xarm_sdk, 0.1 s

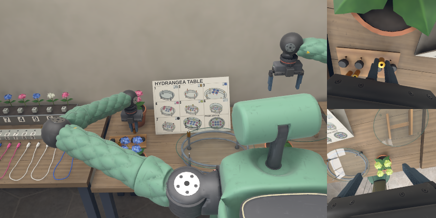R 632 -213 382, 0 0 -100, 0 -100 0, 110. L 773 506 63, 0 0 -100, -10 -99 0, 17. Camera -555 257 1168, 80 5 -59, 1 -100 -7
right.set_servo_cartesian([631.7, -213.2, 382.1, 179.8, 0.1, 0.0])
right.set_gripper_position(850)
left.set_servo_cartesian([773.4, 505.9, 63.4, 179.8, -0.2, -6.0])
left.set_gripper_position(130)

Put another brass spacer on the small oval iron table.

right.set_servo_cartesian([630.9, -213.7, 382.3, 179.9, 0.0, 0.0])
left.set_servo_cartesian([754.9, 469.1, 90.8, 179.9, -0.1, -6.1])
left.set_gripper_position(0)
